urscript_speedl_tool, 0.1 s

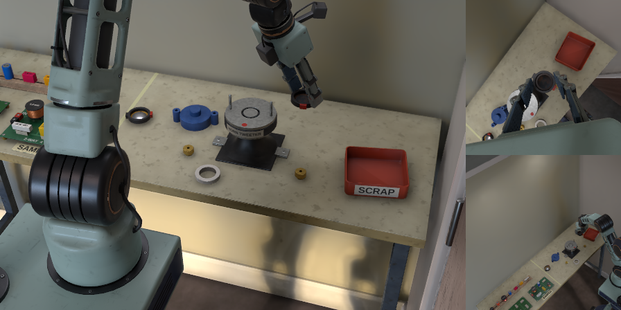R 124 753 1091, 32 92 23, 57 0 -82, 53. Base. Camera 944, -2 64 76, 100 2 0

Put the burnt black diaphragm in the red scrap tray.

speedl(in_tool([0.099, 0.201, 0.045, 0.11, -0.01, -0.27]), a=5)
rq_move(168)
set_base([0.000, 0.000, 0.00])
